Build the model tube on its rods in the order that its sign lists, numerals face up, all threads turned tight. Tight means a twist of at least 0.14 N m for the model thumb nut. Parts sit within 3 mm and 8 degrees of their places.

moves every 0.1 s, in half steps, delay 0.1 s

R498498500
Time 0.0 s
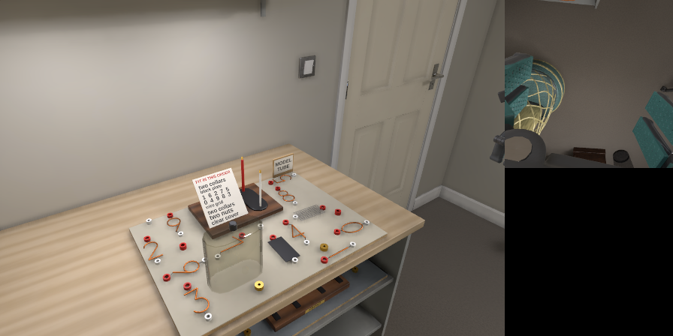C529 R642585410500600499594500535112e742509345

B503500500
B511500500
B522500500
B533500500
B542500499
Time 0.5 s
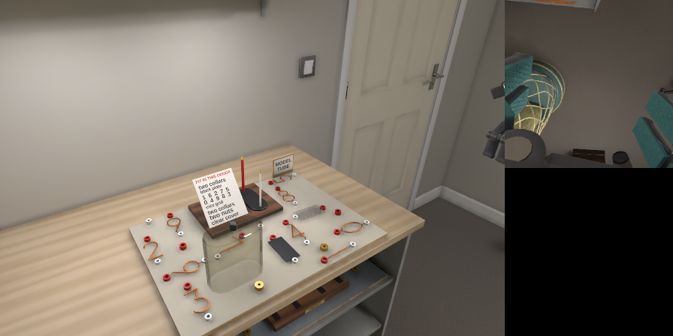C529 R639585418500600500594500535112e739509354

B551500499
B557500499
R498502502 B561500500
B565500500
B567500500
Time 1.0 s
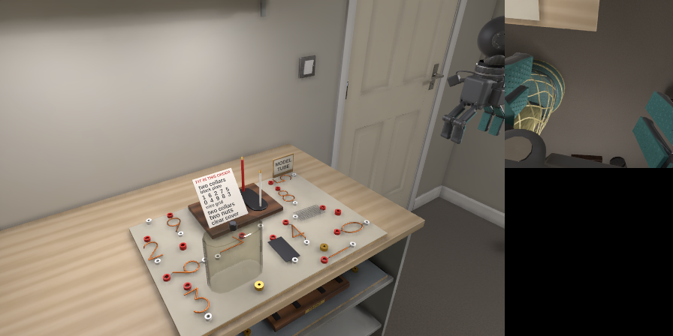C529 R629585447500600499594500535112e728509383

B566500499
B562500499
B557500500
B551500500
B542500500
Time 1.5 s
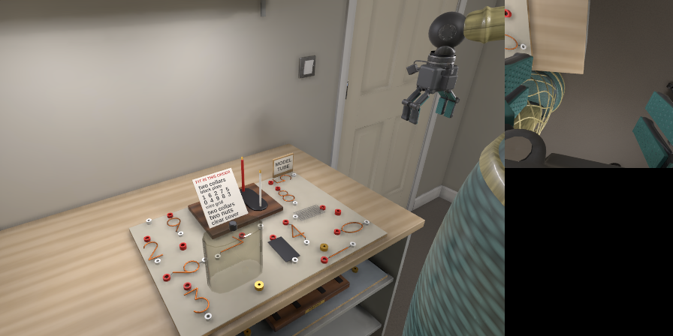C529 R618586478500600499594500535112e717509413

B532500500
B522500500
B511500500
hold
hold
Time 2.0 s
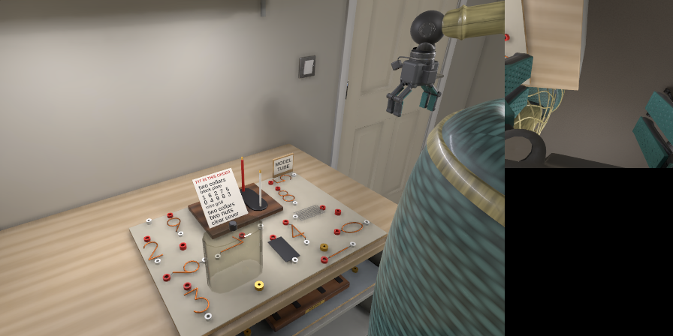C529 R614586488500600499594500535112e713509423

hold
hold
R486514493496500498460
R473528484494500498460
R455546475488500495460
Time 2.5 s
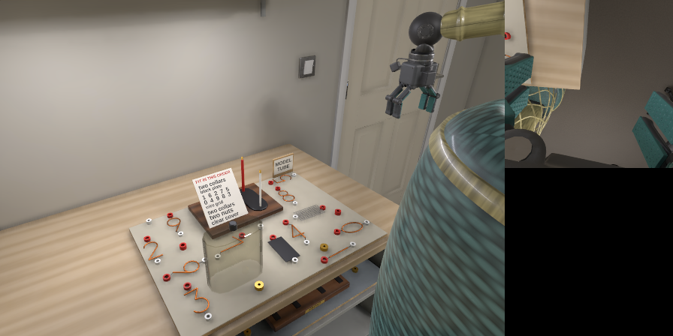C529 R611588486501600497594500535097e711508425

R440562466484498493460e441488548
R430574462482498493472e428494560
R426582457480498493500e418498563
R424584457480498493500e410504567
R424582457480500495500
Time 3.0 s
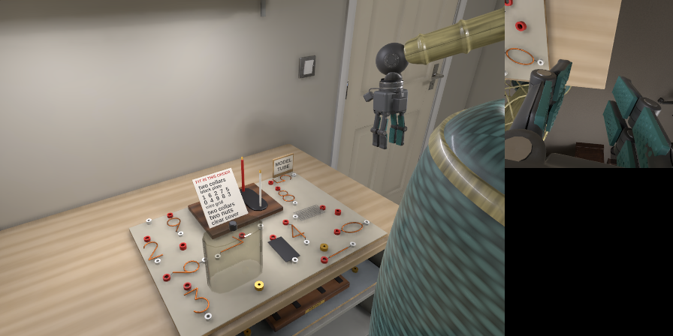C529 R593609476509598480593499536048e689506441

R425582455478500495500
R425582455480498493500e402528564
R424582457480498493500e400540564
R426582459480500495500e402546558
R430576462482500495500e409548551
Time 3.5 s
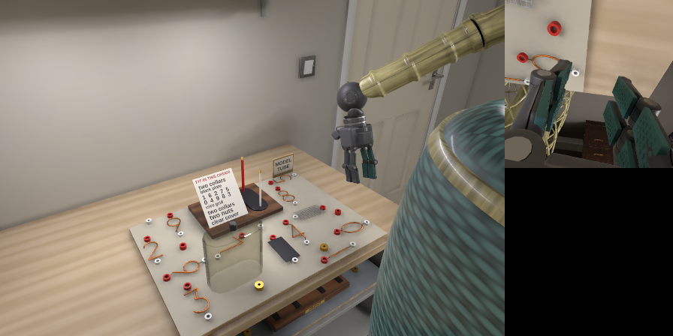C529 R573631464516591462593499538048e662514458

R438566464484500495500e417546541
R454550473488500497500e438540530
R471532482492500498500e463528518
R487516491496500500500
R496504498
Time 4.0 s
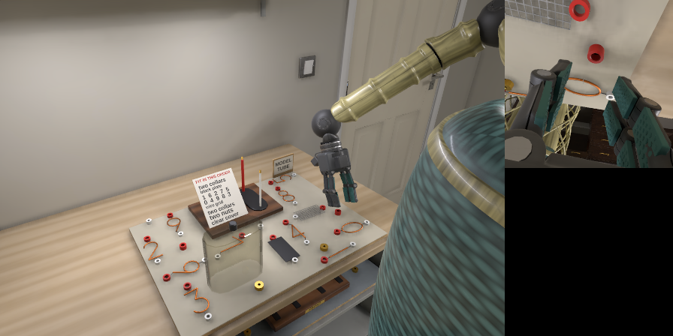C529 R562643457520586453592500538048e646523465

hold
hold
R500512500500500500492
R500524500
R500528500
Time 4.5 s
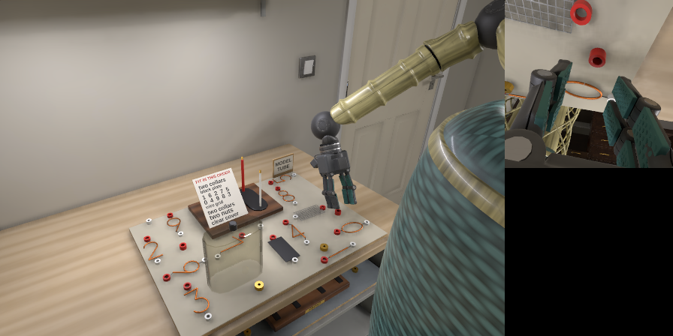C529 R562646457519586453592500538041e646524466

R500524500
R500518500
R500512500
R500508500
hold
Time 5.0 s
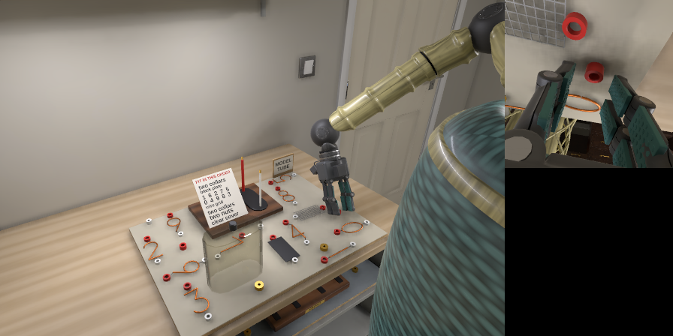C529 R562651457519586453592500538040e644526467

hold
hold
R500498500500500500474
hold
hold
hold
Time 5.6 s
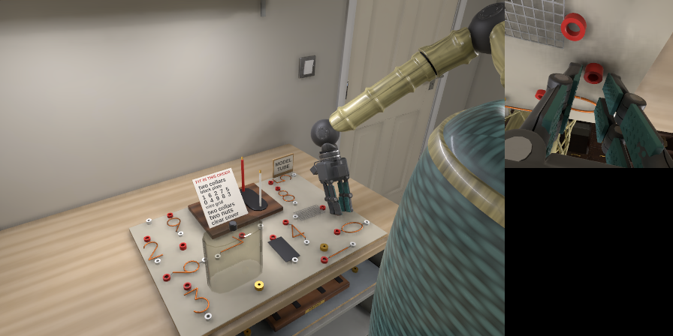C529 R562650458519586453592500538019e644526467

hold
hold
R496490500500502500500e506502500
R488474503500506500500
R467458514500514500500
R438446526500526500500
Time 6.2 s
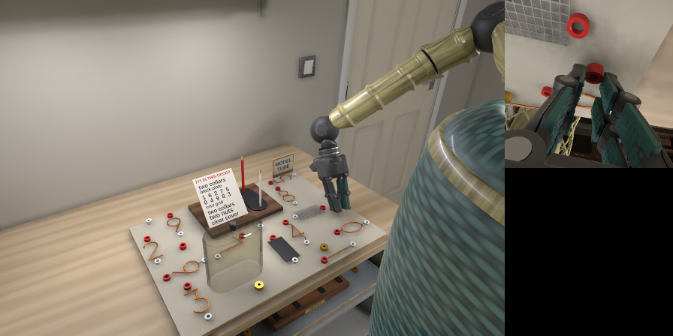C529 R559645459517586452594500533019e644524466

R414442535500534500500e470488498
R401444542500540502500e464492500
R397446544500544502500e458490499
R397444544500546502500e456488499
R395442544500546500500e452486497
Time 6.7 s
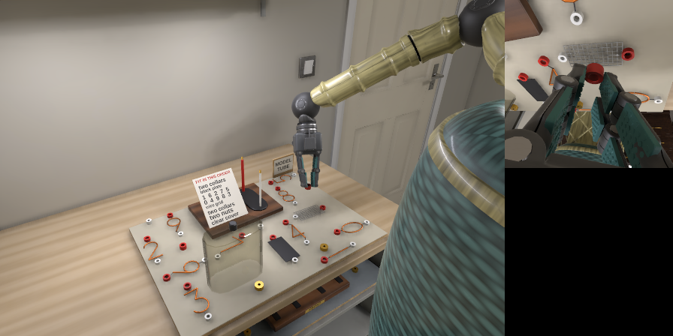C529 R533630470498586449600500496019e633521465

R395444546500544500500e450486495
R395444546502544502500e448486493
R395444546502546502500e446484491
R399448544502544502500e444486491
R403454542502542500500e443486488
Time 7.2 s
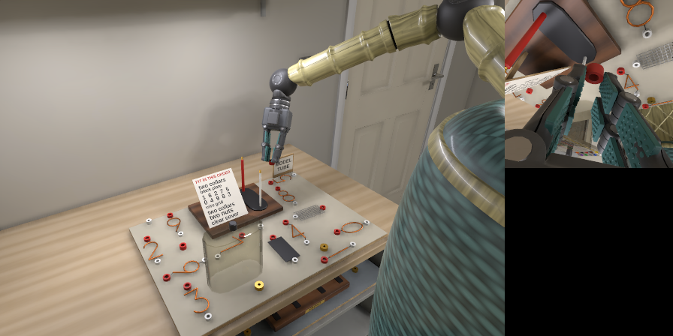C529 R505615482478586454590499456019e618517463

R420466535500536500500
R440480524500526502500
R467492514502516502500
R490498507
hold
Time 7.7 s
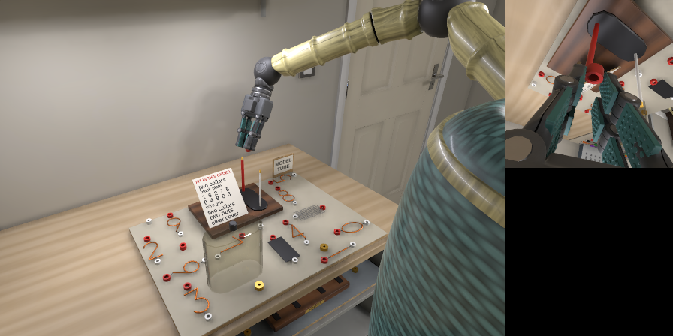C529 R491609488469586460579500439019e609515462

R500500500
hold
R492502494
R483506483
R477508477
R479508477
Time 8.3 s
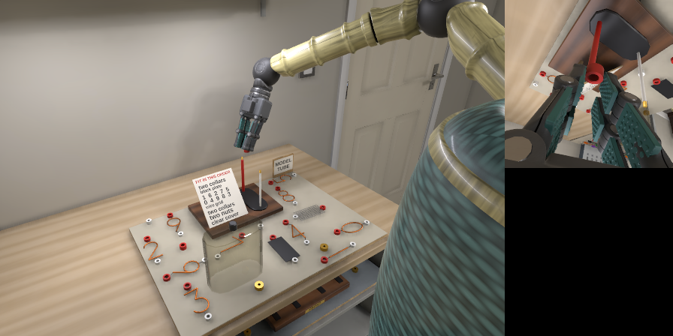C529 R489610486469586460579500439019e607515461

R487508483498500500500
R494510494
R498514500
R498516500
R498516498
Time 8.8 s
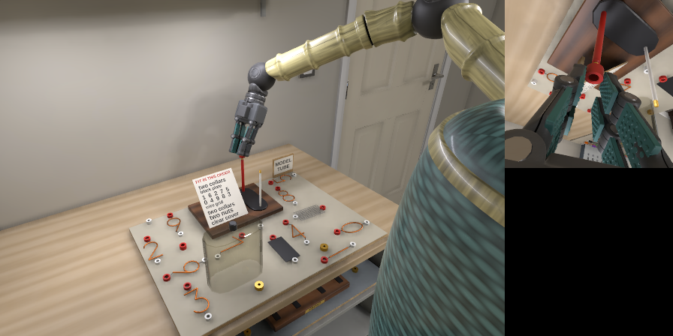C529 R486613484469586459579499439019e605517461

R500514498e502512506
R500516500
R500520500
R500528500
R500536498
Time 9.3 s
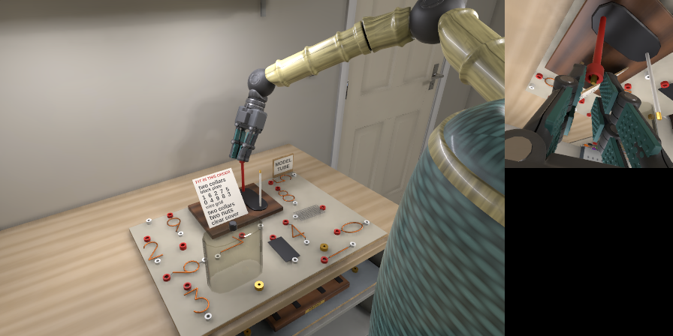C529 R486618483469586459579499439019e604520463

R500548498
R500560500
R500566500e491540513
R500568500e491542513
R500560500e491538511
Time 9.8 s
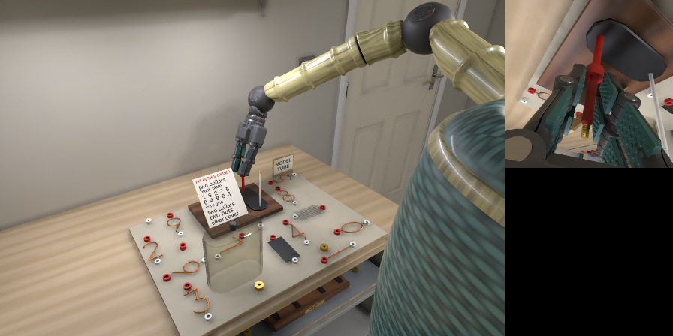C529 R486634483470586459579499439019e601529466

R500548500
R500536500
R500526498
R500514498
R500504500
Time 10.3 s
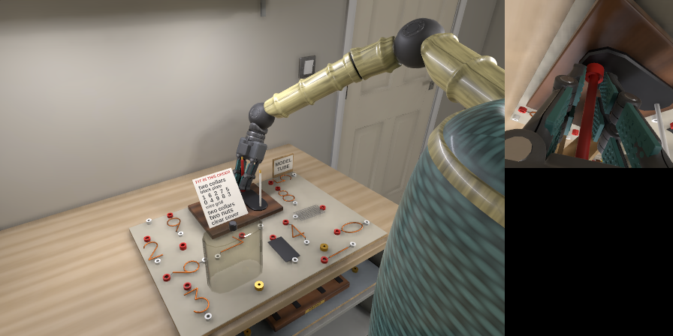C529 R486645483469586459579499439019e600534467

hold
hold
R500502500500498500529
hold
R500502498500500500500
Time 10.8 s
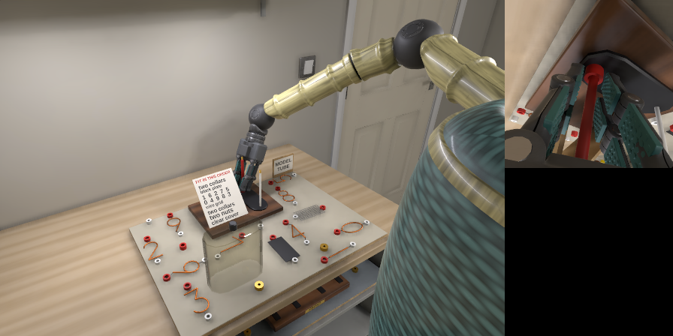C529 R486645483470586459579499439044e600535467

hold
R500490498
R500474500
R500454500
R500434500e513464491
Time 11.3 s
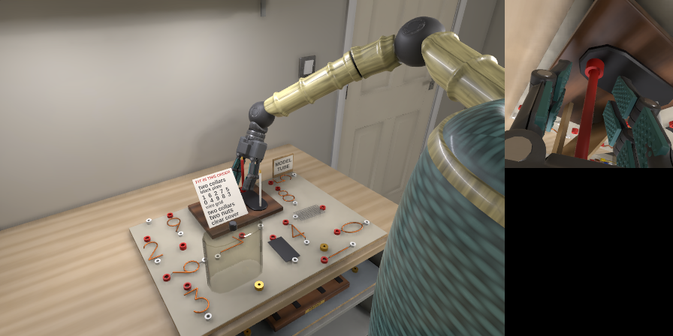C529 R486640483469586459579499439048e601531466

R500414500e515456489
R500396500e517444483
R500396496500496500500e515444481
R501410490500490500500e511458485
R505436478500478500500e507476490
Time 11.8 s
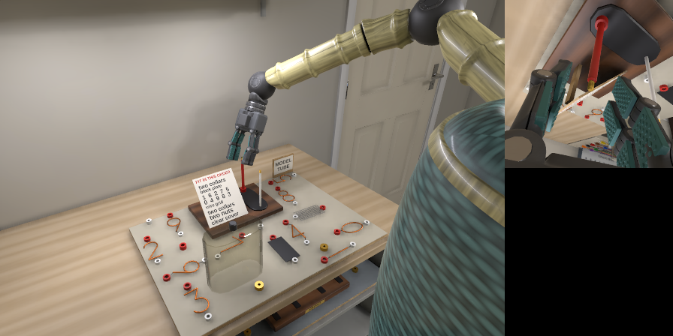C529 R486615482471586459581500442048e605518462

R514462465500462500500e498492496
R521480447500444500500e490502499
R524488433498430498500e480508499
R527494425498422498500e472508498
R529496424500418500500e470502494
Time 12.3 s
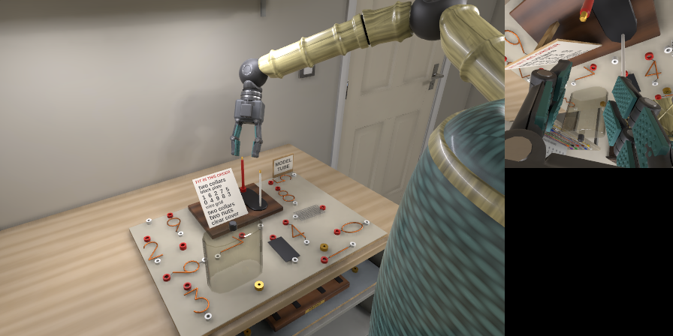C529 R492608468496586450600500492048e602517461

R529498426500418500500e468498492
R529504424500418498500e465498490
R529526426500420498500e462504492
R526556427498422498500e458514493
R522580441498434498500e458528499
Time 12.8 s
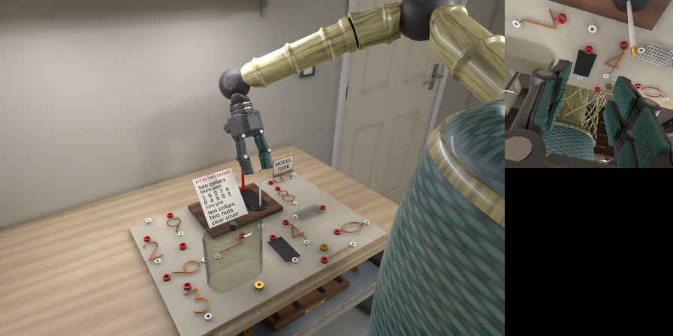C529 R501614448531586460578501562048e593518459

R517596459500454500500e462540506
R509604477500474500500e469550510
R505598490500488500500e473552510
R502582496e479544509
R500556498e484530505
